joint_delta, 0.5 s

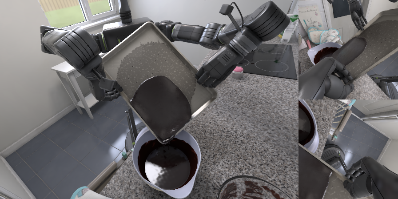R joints 112 15 -110 48 -46 115 -79, 489 -101 261, -58 60 -56, 0 -68 -73, 0, tips 16 44 122, 19 61 125, 3 56 124, -12 55 121, -28 57 109. L joints 91 25 -55 41 106 -113 -22, 522 195 262, -58 -10 -81, -42 89 20, 3, tips 15 -38 123, 20 -55 124, 4 -56 123, -13 -56 122, -28 -57 109. Torso joints 342. Camera 951 -54 543, -79 9 -61, 21 97 -13

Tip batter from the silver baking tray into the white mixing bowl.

R508494483492517500497500t500520490i501484494m502487493r500498499l500499500 L502498500501500499503497t504473487i500512494m500505497r501504498l500500500
